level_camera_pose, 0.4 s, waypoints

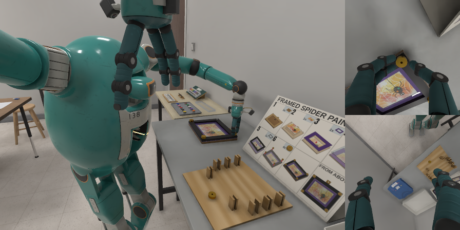R -35 69 302, 0 100 0, 42 0 91, 126, tips 0 -75 146, 12 74 147, -12 74 147. L 327 455 910, 0 100 -2, -44 -2 -90, 28, tips 0 23 145, 12 -22 147, -12 -22 146. Base. Camera 1264, 0 37 93, 100 1 0
R491517325500600500542500591126t500500500i500500500m500500500 L582614478500600498456498410028t500500500i500500500m500500500 B500500500

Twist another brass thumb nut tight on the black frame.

R491518325 L582614478499600497547498412028t500499500
